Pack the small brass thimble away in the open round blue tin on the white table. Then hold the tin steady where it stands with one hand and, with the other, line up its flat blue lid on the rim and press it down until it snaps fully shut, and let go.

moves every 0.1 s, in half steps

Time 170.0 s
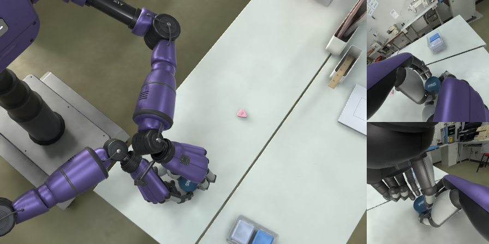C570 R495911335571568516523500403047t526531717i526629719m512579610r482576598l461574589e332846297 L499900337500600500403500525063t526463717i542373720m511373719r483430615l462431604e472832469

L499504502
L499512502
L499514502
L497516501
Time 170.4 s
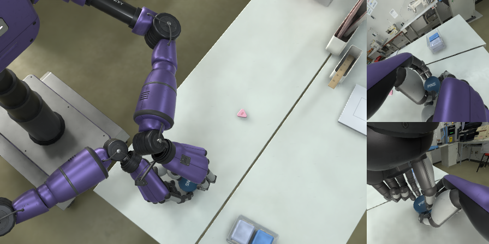C570 R495911335571568516523500403047t526531717i526629719m512579610r482576598l461574589e332846297 L499901336499600500403500526065t526464717i542373719m511373719r483430615l462431604e472832469

L497518503
L498522504t501499501
L498524504
L497526503m500501500
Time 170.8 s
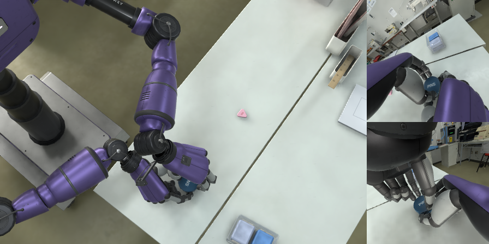C570 R495911335571568516522500403047t526531717i526629719m512579610r482576598l461574589e332846297 L499901336498600500403498526065t525464717i542373720m511372719r483430615l462431604e472832469

Lt502498501
L496526505
Lt503498501
hold
Lt503498500
Lt504498500
L496522505t504499500m500500501
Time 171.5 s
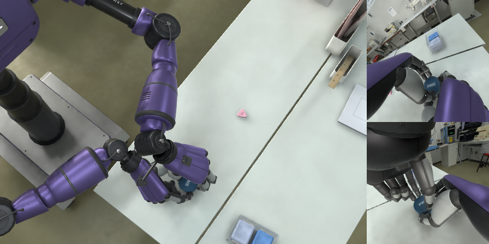C570 R495911335571568516522500403047t526531717i526629719m512579610r482576598l461574589e332846297 L499901336497600500403497526065t525464718i542372720m511372719r483430615l462431604e472832469

L496512505
Rt500505500i500495500 L496500505t504505501i499494500m500494500
Rt500501500i500499500 L497488503t503508500i499491499m500491499
Rt500499500i500501500 L497476501t502507500i499495499m500495499
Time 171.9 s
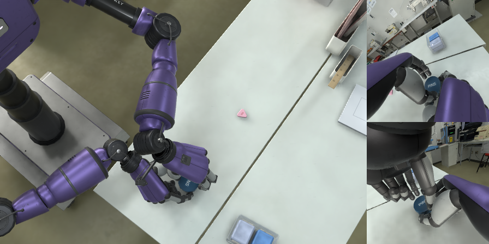C570 R495911335571568516523500403048t526531718i526630719m512579610r482576598l461574589e332846297 L499900337499600500403499526078t529469718i541365719m511365719r483430615l462431604e472832470

Rt500498500i500502500 L497460501t500512500i500491500m500491500
Rt500497500i500503500 L499446502t498513500i501488501m500488500
Rt500494500i500505500m500499502r500499502l500499502 L500434506t498511500
Rt500490500i500511500m500499509r501496505l501497505 L501426518e512468492
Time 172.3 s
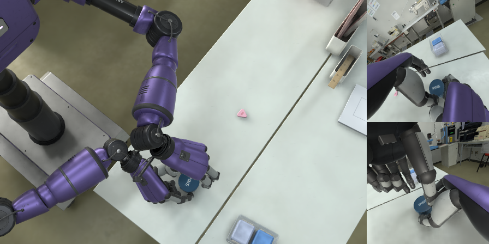C570 R495911335571568516523500403053t526527718i526634719m512578610r482575598l461573589e332846297 L499890337500600499403500526102t527482718i542354720m511354719r483430615l462431604e474829470

Rt500493500m499499510r500498505l502495507 L505422535e517466507
R493496501m499500511r500497510l501498505 L508426549e517472522
R477488497t501500500m499499510r500498508l501499503 L509440556e516478528
R460482492m500499508r500500506l501500503 L507454555
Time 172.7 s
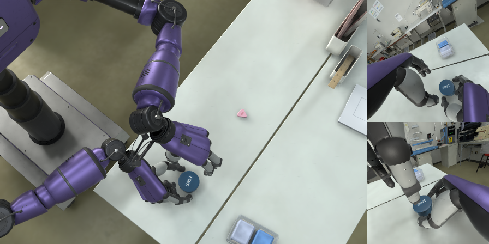C570 R492910335571568516522499403063t526520718i526643719m511577626r483570610l462569597e331846295 L501874348501600498403501526104t527484718i542353720m511353719r483430615l462431604e478822477

R445474486m500499505r500500504l501500503 L508464549
R437466485r500500504l501500503e460492455 L505470541
R431454484m500500501r500500503l501500503e458484450 L504476532
R431448484r500500502l500500503e457482452 L503482525
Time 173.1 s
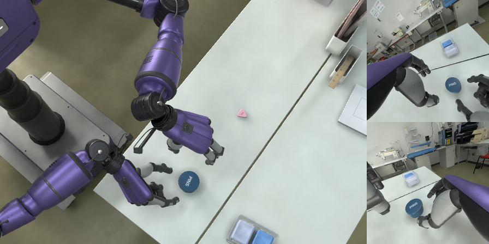C570 R478901331572568516522499402063t527521718i526643719m511576629r483571614l463569601e322845285 L503868355500600499403501526104t527484718i542353720m511353719r483430615l462431604e481820485

R438450487l500500503e463484459
R446454489e470484464
R454462490l501499502e474486470
R463468491e477488477
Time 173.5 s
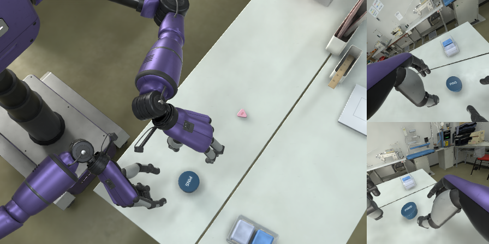C570 R468893329572568516522499402063t527521718i526643719m511576630r483571615l462569604e314842277 L503868356499600500403500526104t527484718i542353720m511353719r483430615l462431604e481819486

R472474495e484490482
R479480498
R488492497
hold
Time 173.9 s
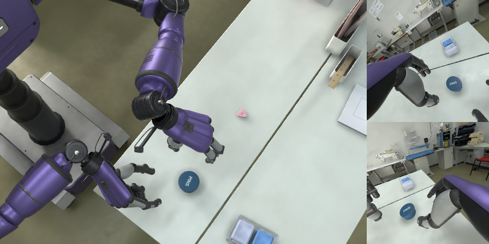C570 R463889327571568516522500403063t527521718i526643719m511576630r483571615l463568604e311840274 L503868356500600500403500526104t527484718i542353720m511353719r483430615l462431604e481819486

hold
R499498502
hold
hold
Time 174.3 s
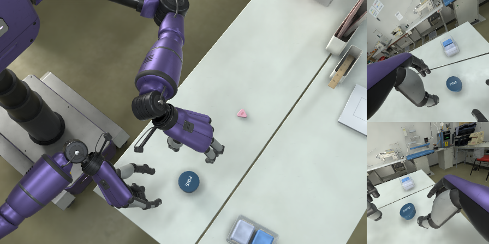C570 R464889327571568516523500403063t527521718i526643719m511576630r483571615l463568604e311840274 L503868356500600500403500526104t527484718i542353720m511353719r483430615l462431604e481819486

hold
hold
hold
hold
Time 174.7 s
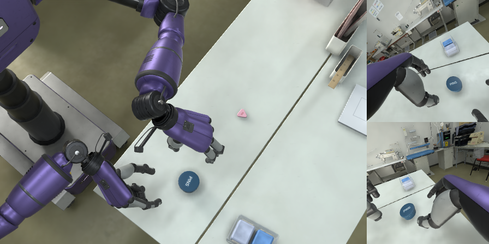C570 R464889327571568516523500403063t527521718i526643719m511576630r483571615l463568604e311840274 L503868356500600500403500526104t527484718i542353720m511353719r483430615l462431604e481819486

done
